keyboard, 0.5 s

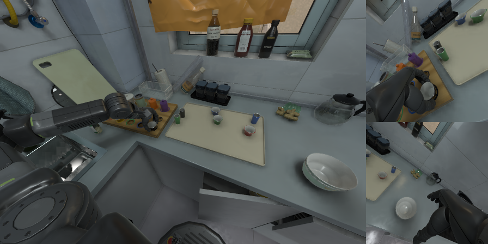R 413 219 100, 0 100 0, 52 0 85, 96, tips 15 -12 123, 21 106 124, 4 106 125, -13 107 122, -28 104 102. L -192 432 427, 0 100 0, -36 0 -93, 43, tips 15 -18 124, 24 -76 126, 6 -77 126, -10 -42 56, -22 -42 51. Base. Head 32 37. Camera 1273, -6 70 71, 100 8 0

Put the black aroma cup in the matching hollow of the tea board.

L> r1 z15 thumb 0 6 0 index 0 -6 0 middle 0 -5 0 ring 1 2 9 little 0 3 7
